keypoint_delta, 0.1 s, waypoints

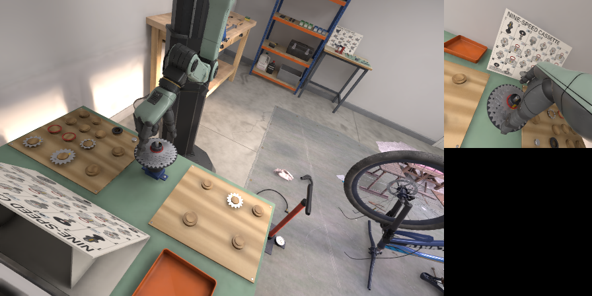R -82 481 473, 11 99 -11, -61 -2 -79, 80, tips 20 -12 148, 19 123 149, 8 53 89, -13 48 80. Base. Camera 637, 18 68 71, 97 -26 0

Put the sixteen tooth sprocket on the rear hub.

R492489500493500490506500508t500507501i500492501m500500500r500500500 B500500501
